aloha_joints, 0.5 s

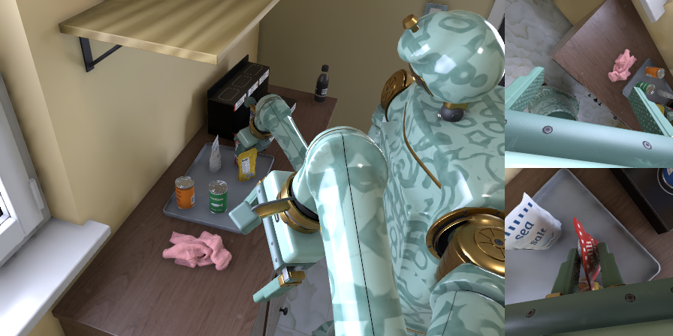R joints 25 -11 16 127 23 -137 -119, 463 -356 870, 37 -34 -87, -68 -74 0, 24. L joints 99 63 -42 129 -130 137 36, 403 258 1159, 40 -18 -90, 29 -91 30, 110. Torso joints 273. Base. Camera 403 632 1609, 2 -78 -63, -100 -7 5
[1.725, 1.096, -0.735, 2.256, -2.264, 2.389, 0.629, 1.00, 0.441, -0.195, 0.285, 2.211, 0.403, -2.384, -2.074, 0.22, 0.273, 0.000, 0.000, 0.000]

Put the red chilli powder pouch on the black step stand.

[1.724, 1.097, -0.735, 2.256, -2.263, 2.389, 0.629, 1.00, 0.508, -0.236, 0.288, 2.237, 0.347, -2.450, -2.030, 0.18, 0.273, 0.000, 0.000, 0.000]
